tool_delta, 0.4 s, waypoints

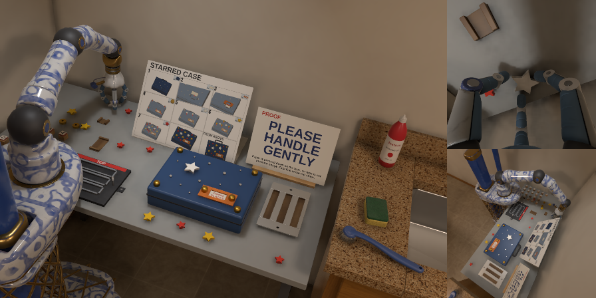R -350 1188 1716, -1 100 0, -24 0 97, 49, tips 0 -32 147, 29 17 147, -28 16 147. Base. Camera 1215, 6 63 77, 100 -9 0

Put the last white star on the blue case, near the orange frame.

R500500509500500500472t500510500i491495500m508495500 B500500500
